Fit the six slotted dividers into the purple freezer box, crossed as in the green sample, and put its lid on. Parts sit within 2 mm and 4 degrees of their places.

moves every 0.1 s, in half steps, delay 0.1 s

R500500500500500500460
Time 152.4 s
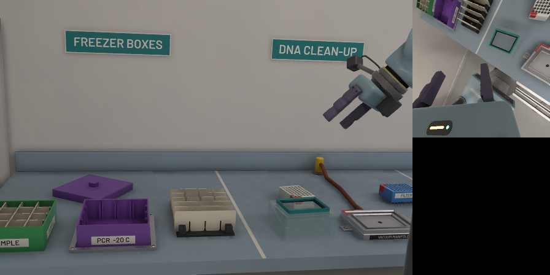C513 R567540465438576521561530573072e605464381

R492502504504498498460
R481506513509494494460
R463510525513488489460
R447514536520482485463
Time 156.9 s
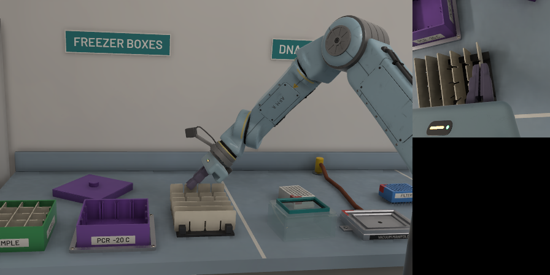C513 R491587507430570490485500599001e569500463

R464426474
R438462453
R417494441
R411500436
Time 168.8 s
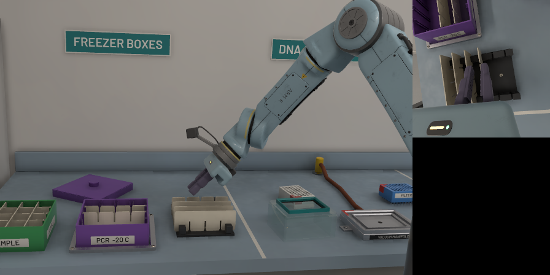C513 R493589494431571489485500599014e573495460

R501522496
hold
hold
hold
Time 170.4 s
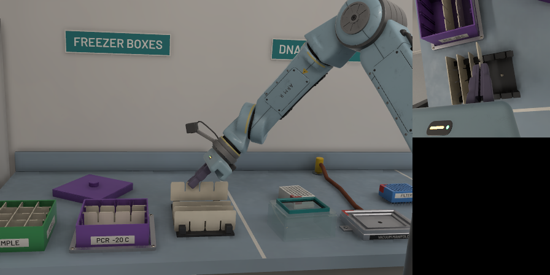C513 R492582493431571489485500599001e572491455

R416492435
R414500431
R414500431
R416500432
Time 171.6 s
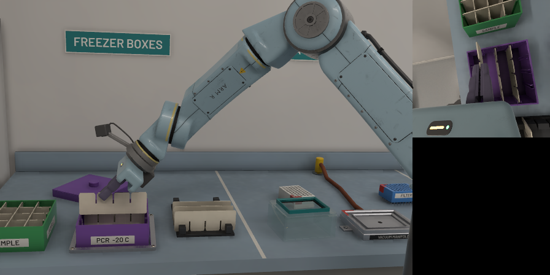C513 R450581459431572489485500599001e546494439

hold
R500506500500502500500
R500512500499502502500
R502516501
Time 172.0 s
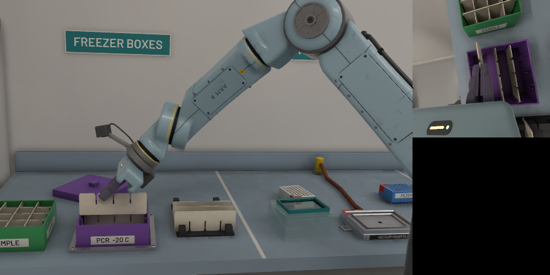C513 R450582459431572490486500599001e546494439

R502518501
R500522500
R498528499
R500532500
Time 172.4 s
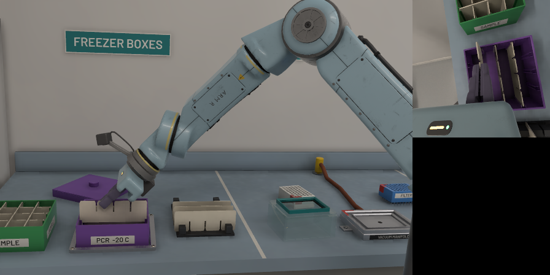C513 R450586460431571490486501599001e546497443

R500534500
R500532500
R500524500
R500516500
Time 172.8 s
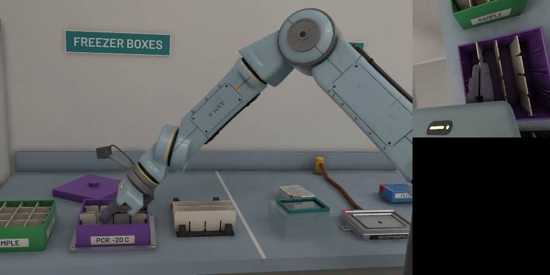C513 R450594460431571490486501599001e545502448

R500512500
hold
hold
hold
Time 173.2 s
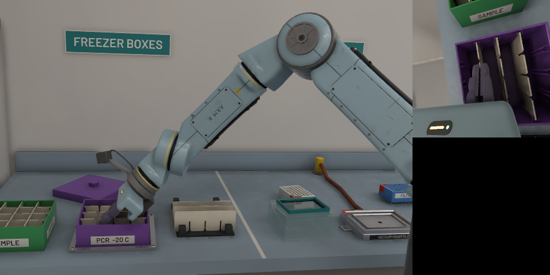C513 R450595460430571490486501599001e545503449

R500500500
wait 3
R500500500500500500510
R500500500500500500508
hold
hold
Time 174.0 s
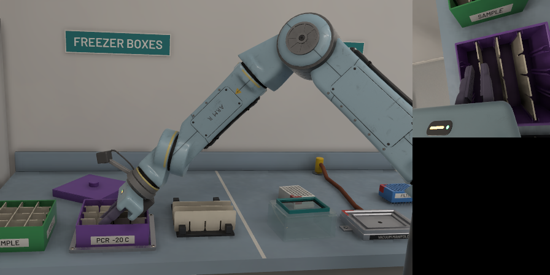C513 R450595460430571490486501599014e545503450

hold
R499494502
R501484506
R511462513
R525442520
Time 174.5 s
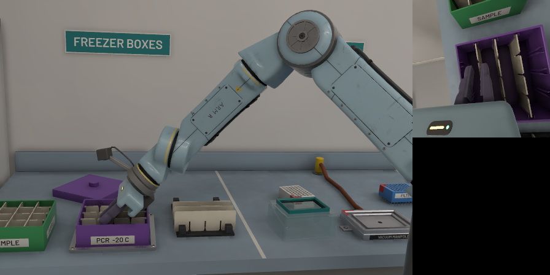C513 R451591461430571490486500599014e546500447

R551454532
R578482549501500498500
R593502559
R596502559
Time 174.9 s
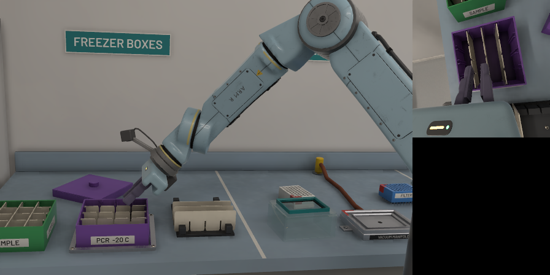C513 R463585469431572490486500599014e553494447

R594502558
R591502558500500497500
R591506558
R588510553
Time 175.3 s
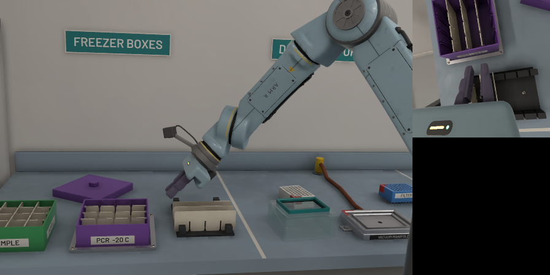C513 R483585481431572490486500599014e567491453

R560522536
R523536512
R502540497
R501532496
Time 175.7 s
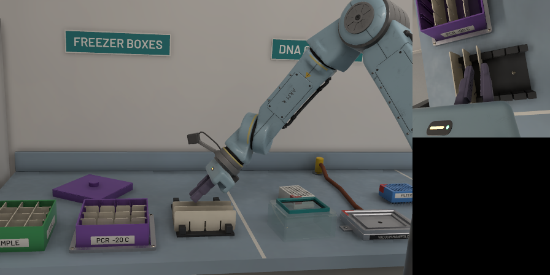C513 R494591487431572490486500599014e574493458

R501518496
hold
hold
R500498500500500500486
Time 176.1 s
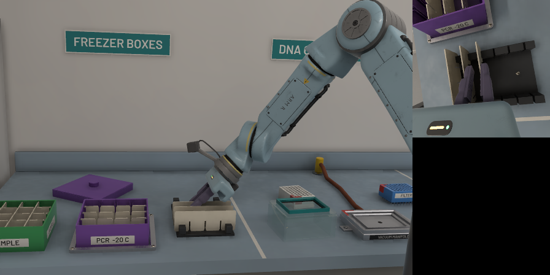C513 R494594486431572490486500599014e575495461

hold
R500500500
hold
hold
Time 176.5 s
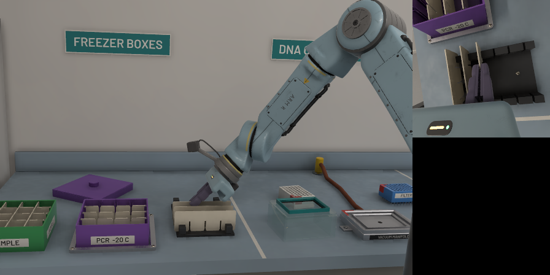C513 R494594486431572490486500599001e575495461

hold
R502500501
R500482500
R500458500
R496432499501504498500
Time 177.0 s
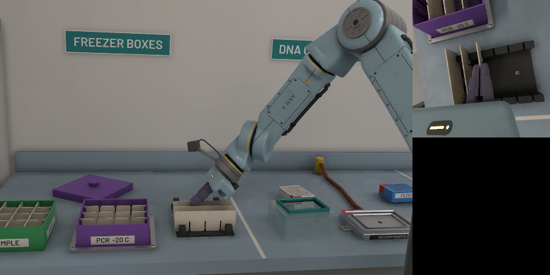C513 R494593487431572490486500599001e575494460

R491418499501510498500
R482436494501522498500
R474472491501534498500
R469494492500538497500
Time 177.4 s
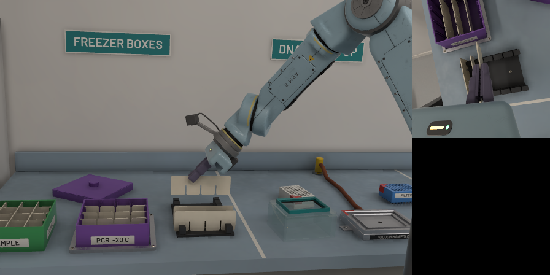C513 R492578486432573496494500600001e574485448

R470496493500538497500
R471496492500538497500
R471498492500540497500
R471498492500540497500
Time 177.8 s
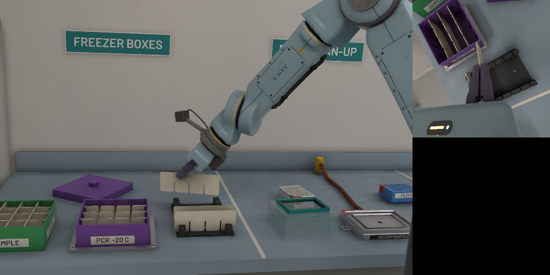C513 R486577484435575515523500597001e568482441

R471498492500540497500
R471498492501538498500e470500476
R470498491500538500500
R474500491500538500500
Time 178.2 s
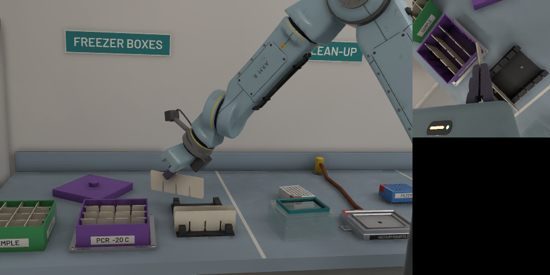C513 R479577482445576535553500585001e560482434

R471498489502538501500
R473498490502540501500
R473500493502538501500
R473500490502538501500
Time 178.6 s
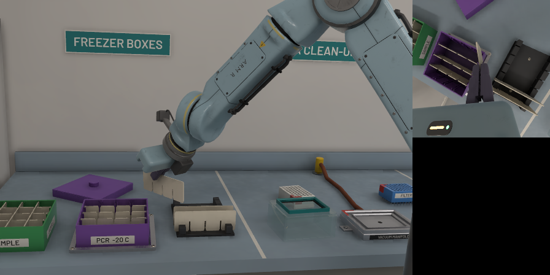C513 R474577481456576548573500568001e553484430

R473500490503540502500
R473500490503540502500
R473500490503538502500
R474502489503538502500
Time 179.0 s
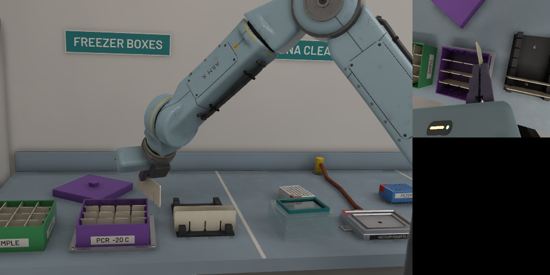C513 R468577479471574560590500544001e544488425

R475504490504536501500
R479514492504530501500
R486524495502520501500
R494518498
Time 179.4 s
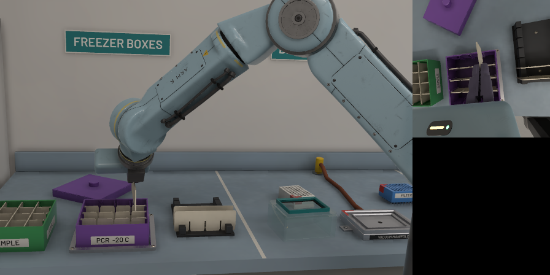C513 R463579476487573568598500519001e534494421

R498506499500502500500
hold
hold
R501506498
R502512497498500499500
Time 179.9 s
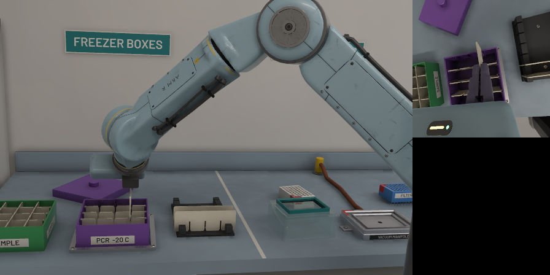C513 R462581476490572568599500515001e532496421

R501518498
R502520501
R500522500
R501524498
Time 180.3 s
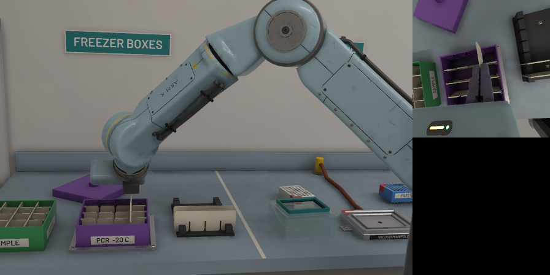C513 R462585476490573568599499515001e530498421

R500530500
R500536500
R500534500
R500526500
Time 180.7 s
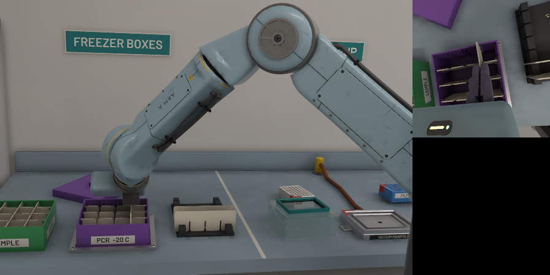C513 R462591476490573568599499515001e528501421

R500520500
R500514500
R500506500
hold
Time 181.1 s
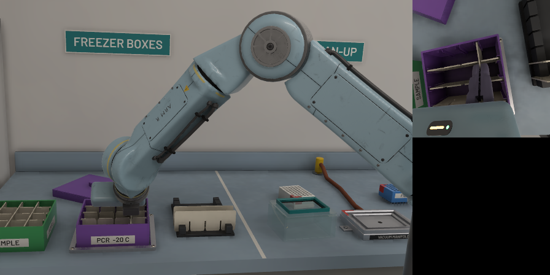C513 R462595476490573568599499515001e526503421

hold
R500500500
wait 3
R500500500500500500510
R500500500500500500508
hold
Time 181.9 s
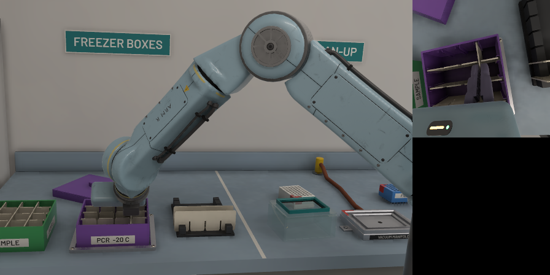C513 R463595476490573568599499515008e526503421

hold
R500498500
R503492500
R506478499498498499500
R509452501497492500500
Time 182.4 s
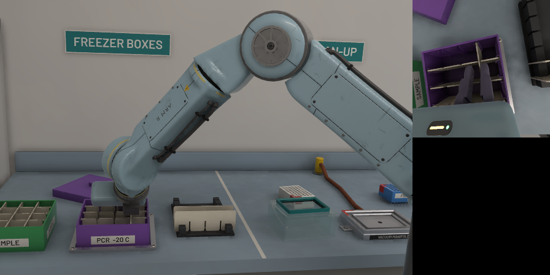C513 R463595476490573568599499515014e527502421

R512444504497486500500
R519462504494474498500
R524488505492466497500
R527496507492464497500
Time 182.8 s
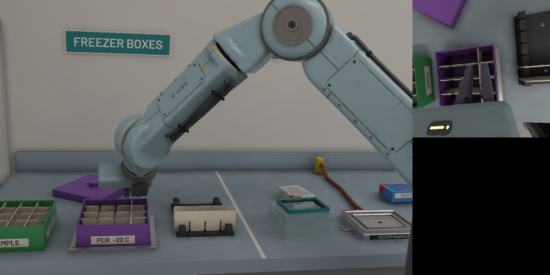C513 R466585476481575563596499530014e537493424

R524498505495464497500
R524498505495464497500
R526498504495462497500
R526500504495464497500
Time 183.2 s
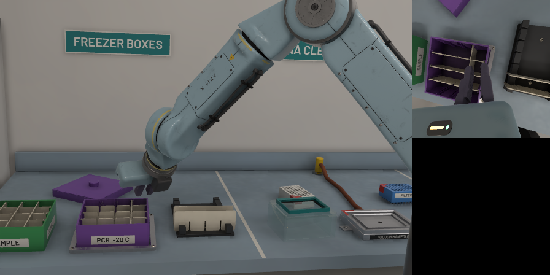C513 R471584477468578554586499552014e544489428

R525500506497464498500
R525500506498462499500
R526500504498464499500
R528502503498464499500
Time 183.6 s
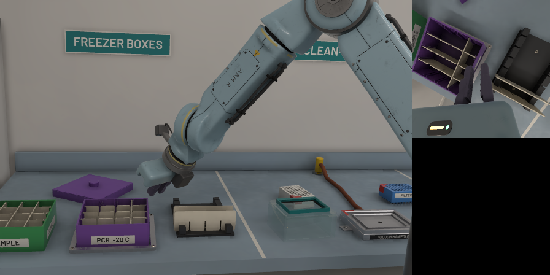C513 R476584478456580541568499573014e553485433

R528502505500464500500
R526502504502464501500
R525502503500464503500e541502539
R526504504500464503500e548506547
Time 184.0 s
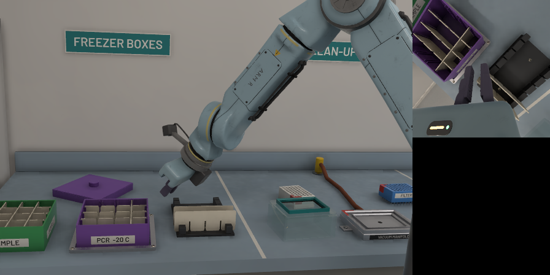C513 R482584479446580528545499589014e561484438

R528504505502462504500e546508545
R526504504501462506500e538508537
R528504503500464507500e534508532
R528506503500464507500e532510531
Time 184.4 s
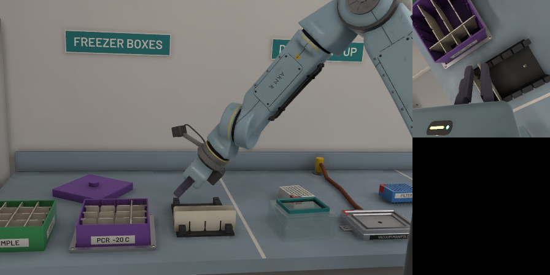C513 R488584480438577513519499598014e570485447

R526506501498464506500e528514530
R525512503498466506500e524518535
R522522501499472504500
R512532501500484503500
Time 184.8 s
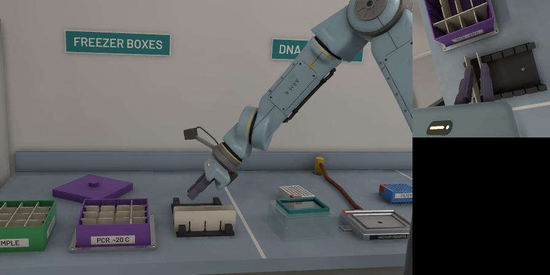C513 R494586480433574495492500600014e577488454

R502536497
R501530496
R501522496
hold
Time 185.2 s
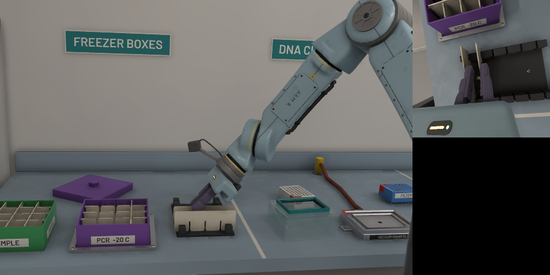C513 R495593480432573490485499599014e578493460

hold
R501500498
hold
hold
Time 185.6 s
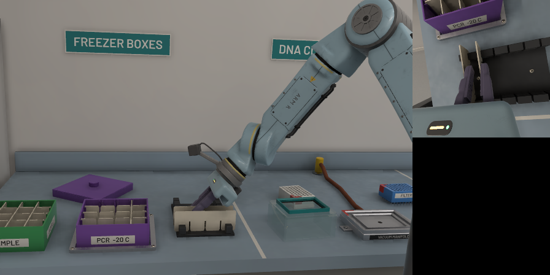C513 R495594480432573490485500599014e579494461

R500500500500500500486
hold
hold
hold
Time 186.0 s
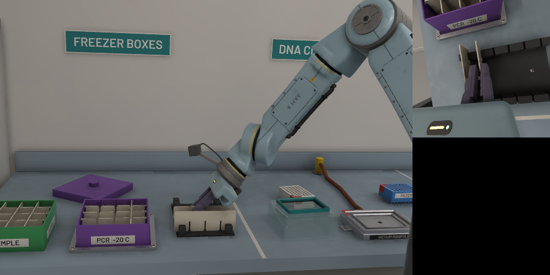C513 R495594480432573490485500599002e579494461

hold
hold
R500490500
R500470500
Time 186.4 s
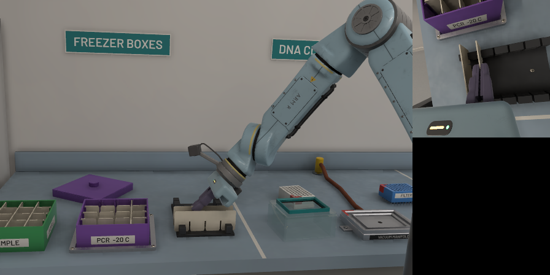C513 R495594480432573490485500599001e579494461

R497446500500502500500
R491424499500508500500
R484424496500516500500
R474454496500528497500
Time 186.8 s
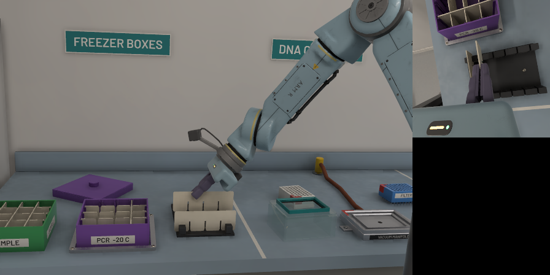C513 R494581480432573493490500599001e577484449

R466484500500536497500
R460496498500538497500
R464496496502538497500
R464496496502540497500
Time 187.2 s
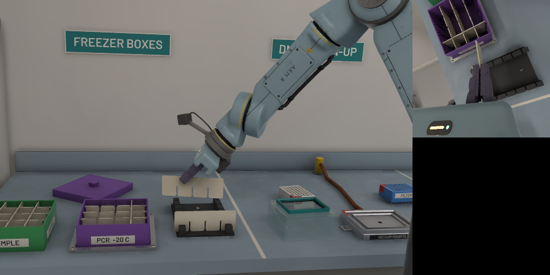C513 R488577479434574507512501599001e573482443

R464498496500540497500
R464498496498540499500
R462496495500538500500
R465498497500538500500
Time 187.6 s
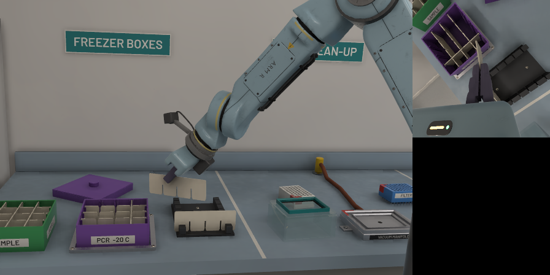C513 R480577478441576526540500591001e565482438

R465498497500540500500e463510483
R465498494500540500500
R463498493502538501500
R465500494502538501500
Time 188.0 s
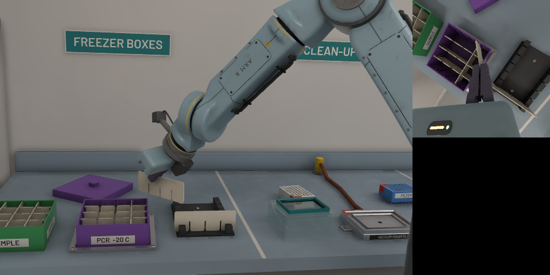C513 R471577477453576544568500573001e554485433

R465500494502540501500
R465500494503538502500
R465500494503538502500
R465500494503540502500
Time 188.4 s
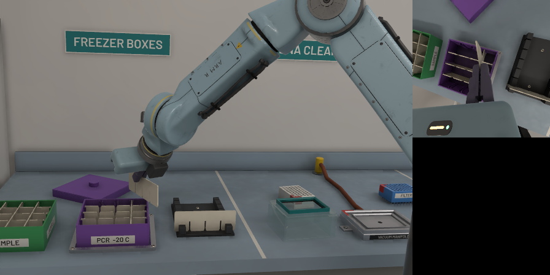C513 R465577476465575555584500554001e546488429

R465502494503538502500
R466502493503538502500
R470508493504534501500
R479520495504524501500
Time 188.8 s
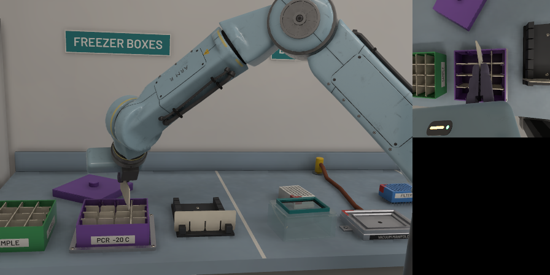C513 R456578474484574566597500524001e532498424

R490526497502512501500
R496514499500504500500
hold
R500500500500500500500
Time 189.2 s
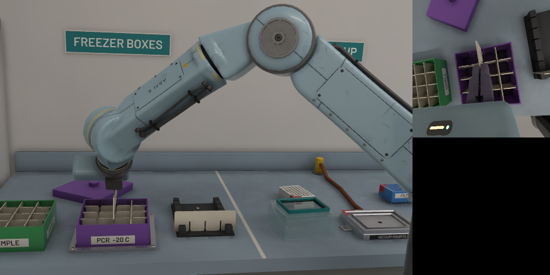C513 R454581474490573568599500515001e528501423

hold
R502504501
R502508501498500499500
R502512501
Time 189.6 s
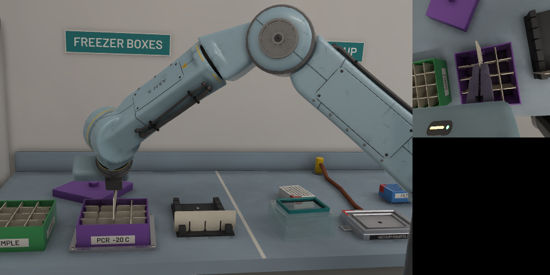C513 R454582474490573568599500515001e528501423

R500516500497500500500
R500520500
R500524500
R500528500
